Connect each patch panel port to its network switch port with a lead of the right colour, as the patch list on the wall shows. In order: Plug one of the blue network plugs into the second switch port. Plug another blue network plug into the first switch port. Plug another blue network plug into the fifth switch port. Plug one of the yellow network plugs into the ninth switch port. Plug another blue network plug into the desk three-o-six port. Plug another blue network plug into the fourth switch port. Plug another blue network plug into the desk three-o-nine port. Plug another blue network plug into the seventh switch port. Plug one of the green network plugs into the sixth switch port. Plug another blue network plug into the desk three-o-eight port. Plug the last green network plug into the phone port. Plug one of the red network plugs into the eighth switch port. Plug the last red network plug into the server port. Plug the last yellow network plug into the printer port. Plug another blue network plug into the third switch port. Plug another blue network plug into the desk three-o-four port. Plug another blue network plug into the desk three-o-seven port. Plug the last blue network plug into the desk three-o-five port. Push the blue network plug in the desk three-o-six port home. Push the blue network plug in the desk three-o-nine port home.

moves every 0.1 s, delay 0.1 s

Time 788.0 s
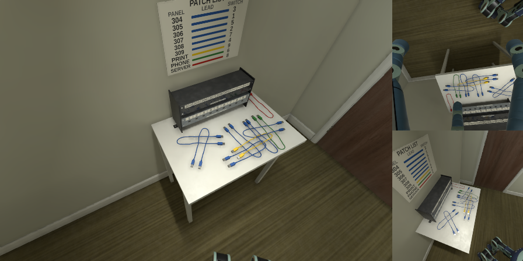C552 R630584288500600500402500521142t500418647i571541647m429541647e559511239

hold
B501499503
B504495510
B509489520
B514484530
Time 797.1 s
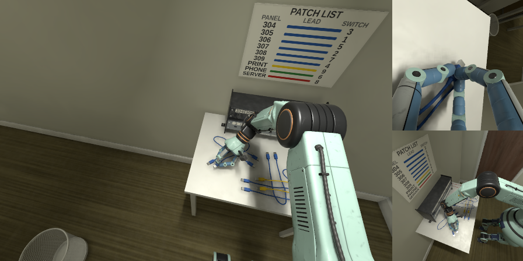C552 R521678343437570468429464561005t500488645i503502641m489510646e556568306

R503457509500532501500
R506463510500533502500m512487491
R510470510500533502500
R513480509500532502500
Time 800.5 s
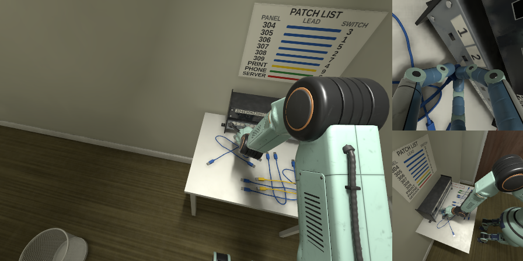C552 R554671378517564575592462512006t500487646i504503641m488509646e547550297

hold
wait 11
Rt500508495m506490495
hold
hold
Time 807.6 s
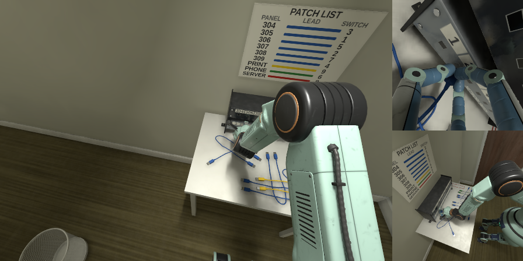C552 R555671383524558578590457504004t500488645i502501640m488509646e544554300

R501501505t499513493i497498498m515485489
R501501504t499514492i495497496m517484487
Rt499515492i494496496
Rt499515492
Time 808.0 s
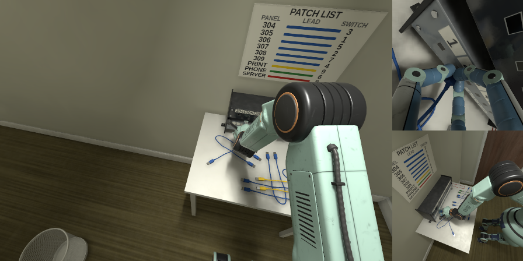C552 R555671384524558577590457504003t500488644i501501639m488509646e544555300

Rt499514492
hold
Rt499511494i496497497m514488491
R501500501t500504498i499499499m505496497
R501500500t500499500i501501500m499501500
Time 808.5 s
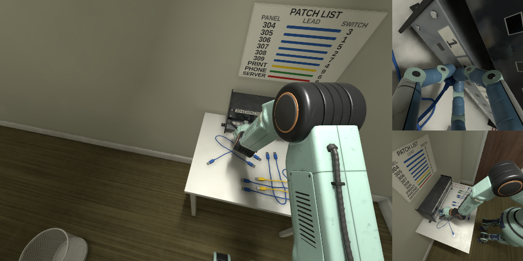C552 R555671384524558578590457504003t500488644i501501639m488509646e544555300

R501499499t500497500i503502500m497502500
R501499497
R499498491
R498498486
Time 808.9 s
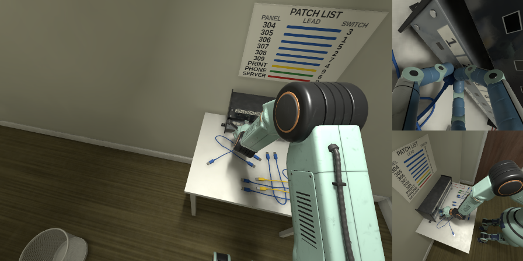C552 R555670383525558578590457504010t500484645i503502639m485510646e544553299

R497500484
R498503485
R499503490i503502501
Ri504502502
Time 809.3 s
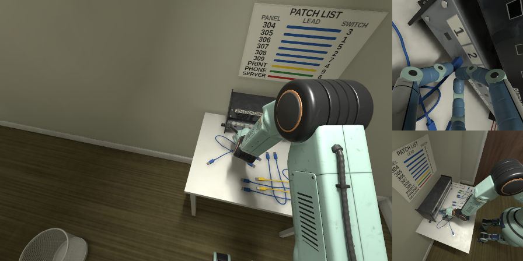C552 R554671376524558578590457504010t500484645i504503639m485511646e544552298

Rt500499501i507504504m499499500
Rt500497502i508504505
Rt500501502i505503506m502497501
R500501499t500503501i502501504
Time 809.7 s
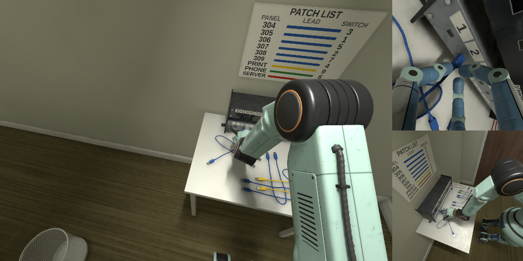C552 R554671376524558578590457504017t500482646i511507644m484510646e544552298

R500502498t500504501i499499502
Rt500505500i496498500m505497500
Rt500503499i495497498m505497498
R500500501t500511494i486492492m514492492
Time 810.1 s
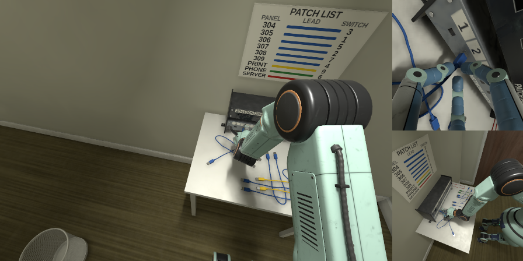C552 R554671375524558578590457504011t500487647i511506647m488507647e544552298

R500500503t500504498i496498498m504497498
R501500506t500508496i492495495m509495495
R502499509i492496496m508496496
R503499511i493496496m507496496
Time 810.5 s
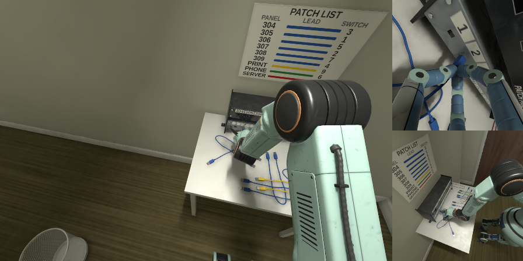C552 R555671377524558578590457504000t500492645i506503644m493503644e544553299

R504498513t500502500i497499499m502499499
R505499514
R505500512t500503499
hold
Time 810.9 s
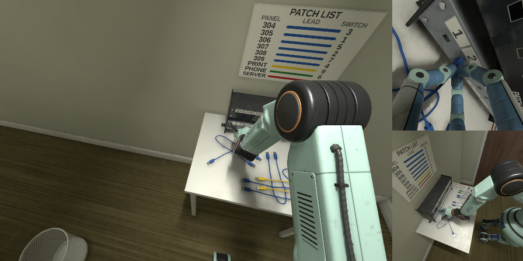C552 R555671380524559577590457505000t500491645i506503645m493503644e545553300

R504500509
hold
hold
R503499504t500502500i498500499m502500500
R501497498t500497501i504503500m497503501
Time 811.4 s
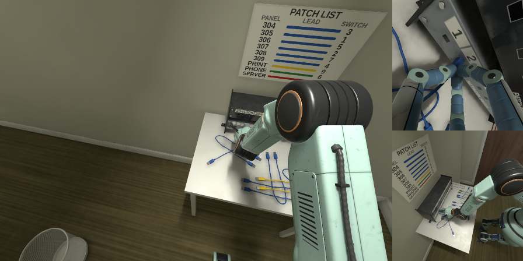C552 R555670380524559577590457505000t500490645i506503645m493503644e545553299

R498492490501501500500t500491501i510506502m492506502
R495486482501502500500t500490501i511507502m490507502
R493482478500510501500
R494483478499519501500
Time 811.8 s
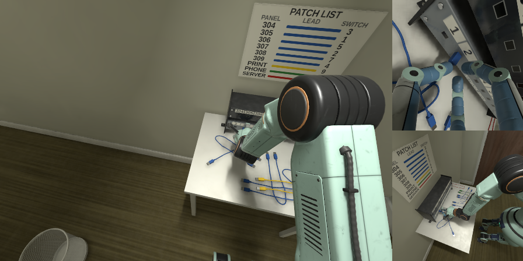C552 R554665373528558576591458499022t500481647i516509646m484509646e542547295

R496491482498526501500
R499500486498530502500
R500504488498533502500
R500504488498533502500
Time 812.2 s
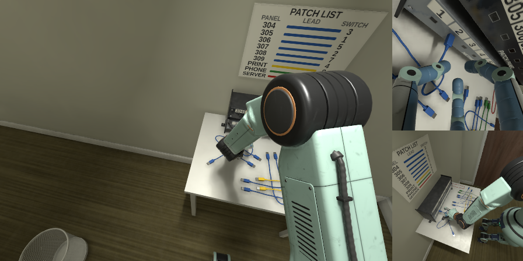C552 R554663366555561557583460462025t500479647i518510647m482511647e533547294

R499504488498533502500
R500504489499533503500
R500504489499533503500
R501504489499533503500
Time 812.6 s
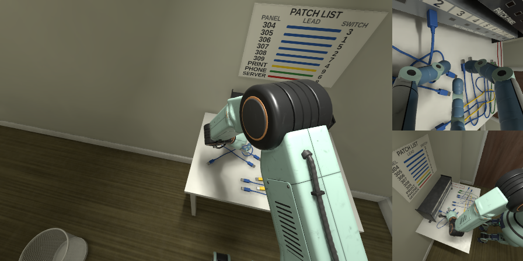C552 R555665360573564525558462428025t500479647i518510647m482511647e528553297

R501504489499533503500
R502504489499532503500
R503504489500533503500
R503504489500532502500
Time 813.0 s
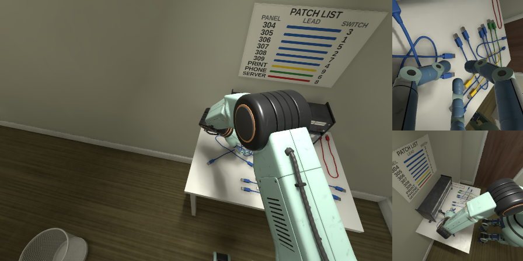C552 R555666354573568488520463409025t500479647i518510647m482511647e528563302

R503504489501532502500
R503506489501532502500
R503515490501530502500
R503524491501525502500
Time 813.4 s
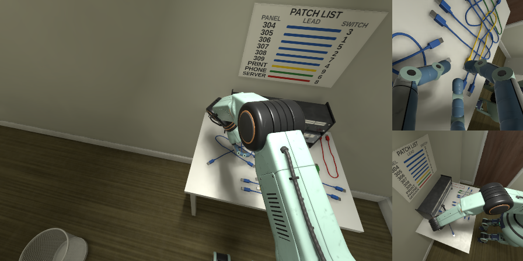C552 R556670348558570458478465409025t500479647i518510647m482511647e533573307

R502528494501515501500
R501524498
R500514500
hold
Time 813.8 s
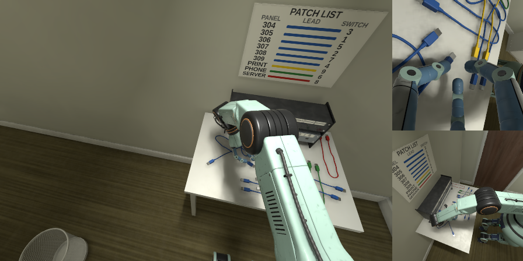C552 R556680346552571451466465413025t500479647i518510647m482511647e536581310

R500501500
hold
R500501500
R501504501500496500500
R502509500500493500500
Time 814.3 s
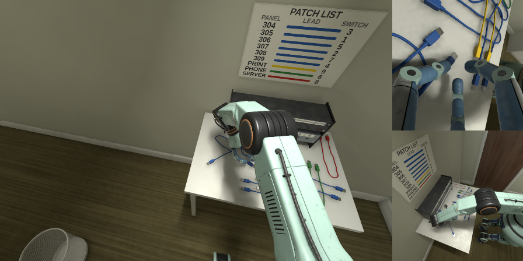C552 R557681347553571453468465412025t500479647i518510647m482511647e535581310

R504513498500493500500
R505514497500495500500
R506513496
R506511496
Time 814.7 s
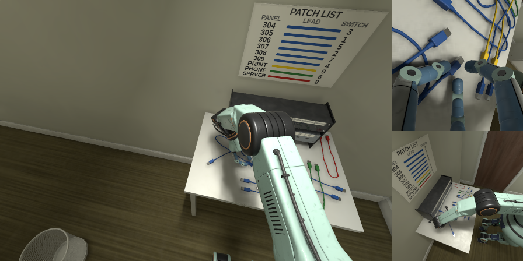C552 R559686346556571457474465410025t500479647i518510647m482511647e535583310

R503506498
R501503499
hold
Rt500497501m499499500
Rt500502501i496497500m503497500
hold
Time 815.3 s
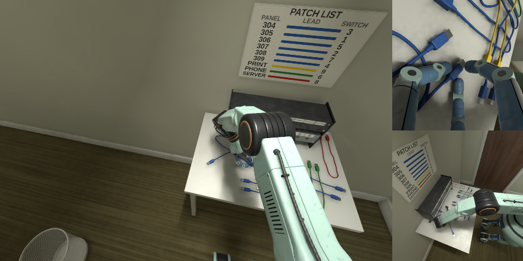C552 R560688345556571457474466410022t500482646i517510647m484511646e535583310

R500503499t500503501i496497500
Rt500503501i495498500m503497500
Rt500501500i497498498m502498499
Rt500504498i493496496m507494496
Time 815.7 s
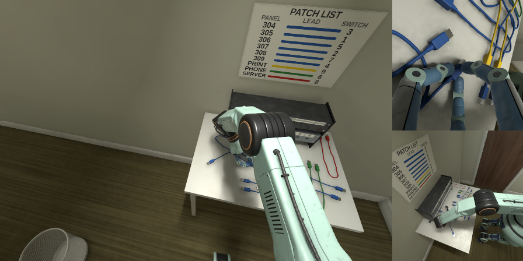C552 R560688345556571457474465410014t500487646i512507647m486510647e535583310

Rt500507497i489494494m512492494
Rt500508497
Rt500507497
Rm510491494
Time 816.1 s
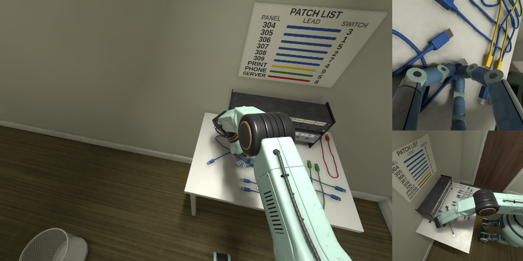C552 R560688345556571457474465410007t500488645i505503643m488510646e535583310

hold
hold
R498493500t500511495i491495495m515488491
R496484500500498501500t500512494i489494493m517487489
R493471499500491500500t500511495i493496496m515488491
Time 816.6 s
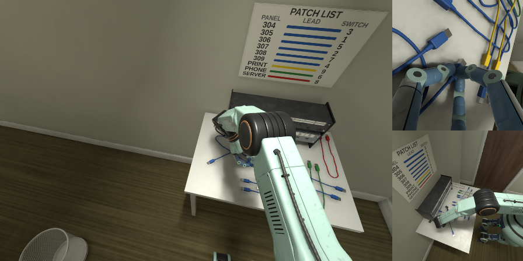C552 R559685345556571458476465409005t500488646i503502642m489510646e535580309

R490460496500485500500t500508496i497498498m511490493
R488453494500481500500
R487450493499479500500t500506497i499499499m509491494
R486449493499477499500i499500500m508492495
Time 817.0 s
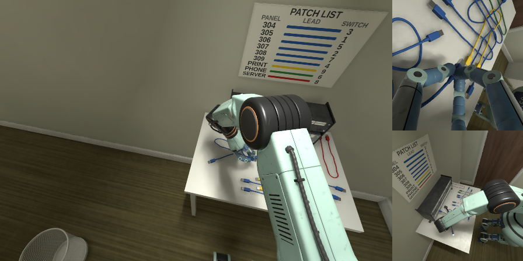C552 R554666344565571474501465406005t500487646i503502642m489510646e530559301

R485450493500476498500m509492495
R484450494501475496500i499500500m508492495
R483450495502474495500t500506497
R482452497503473494500
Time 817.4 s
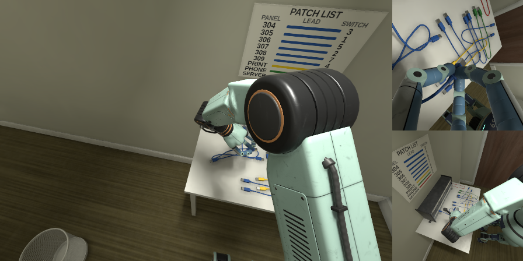C552 R548644342573568502534466412005t500487646i503502642m489510647e527539286

R481451498503472494500i500499500
R481452498503471493500
R481453498504471492500t500505498m507493496
R481453498504471492500
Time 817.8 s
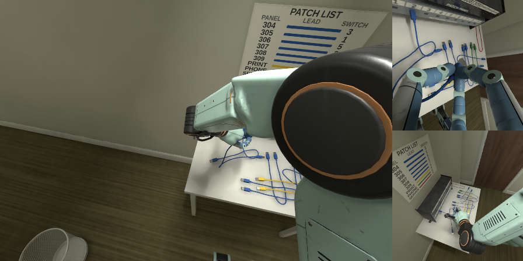C552 R539623342571559538565465433006t500487646i503502642m489510647e528523268

R482454498504471493500
R483454498504471493500
R483454498505472493500i500501500m506493496
R484455497505474493500t500506497
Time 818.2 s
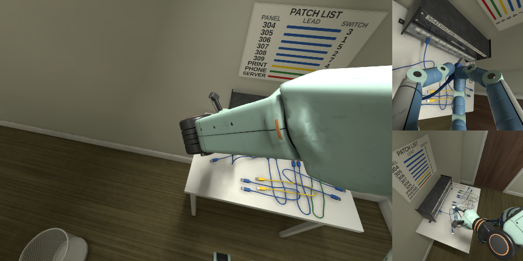C552 R531602342553549569584460463006t500487646i504502642m489510647e537513248

R486458496504477494500
R490464494504482495500t500505497m506494496
R491467493505485496500t500506497i499499499
R493471493504489497500m507493495
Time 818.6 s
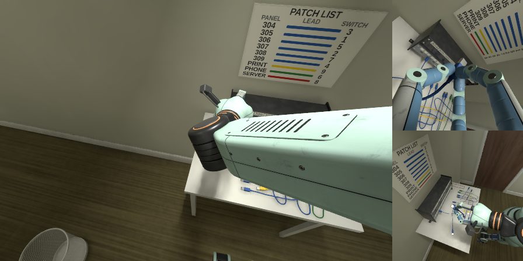C552 R525586340534540585588455486006t500487646i504503642m489510647e548509233

R494475492503492498500t500507497i498498499m508492495
R496478491504494499500i497498498m509492494
R496480491504495499500t500508496i496497498m510492494
R496481492503495499500
